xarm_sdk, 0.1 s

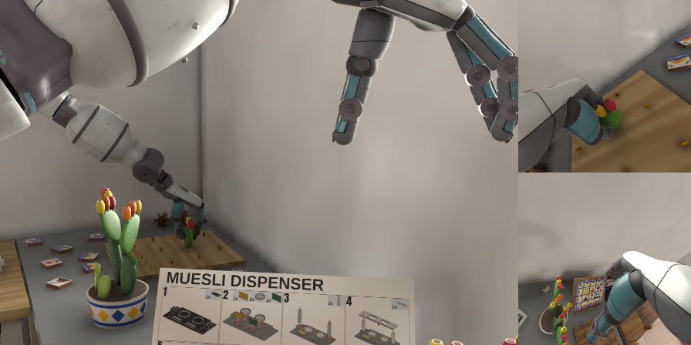R 697 -651 560, 8 -6 -99, 80 -59 10, 119, tips 21 -14 152, 30 130 154, 6 130 155. L 759 587 63, -1 6 -100, -100 -7 0, 12, tips 22 -40 153, 34 -73 155, 9 -74 155. Camera 363 -1115 629, 34 92 -21, 94 -35 1
right.set_servo_cartesian([696.8, -651.4, 560.4, 174.1, 0.1, 53.3])
right.set_gripper_position(850)
right.move_thumb(21.3, -13.6, 151.9)
right.move_index(29.9, 129.6, 153.6)
right.move_middle(5.7, 130.3, 154.5)
left.set_servo_cartesian([759.2, 586.8, 63.5, 179.8, 3.5, -85.8])
left.set_gripper_position(89)
left.move_thumb(21.6, -40.4, 153.4)
left.move_index(34.2, -72.7, 155.3)
left.move_middle(9.1, -73.7, 154.8)

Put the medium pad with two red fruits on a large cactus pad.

right.set_servo_cartesian([696.7, -651.4, 560.0, 174.1, 0.1, 53.3])
right.move_thumb(21.2, -13.5, 151.9)
right.move_index(30.0, 129.5, 153.6)
right.move_middle(5.7, 130.2, 154.5)
left.set_servo_cartesian([758.5, 587.5, 61.6, 179.9, 3.6, -85.8])
left.set_gripper_position(0)
left.move_thumb(21.6, -39.4, 153.4)
left.move_index(33.3, -71.7, 154.3)
left.move_middle(9.1, -67.7, 154.8)
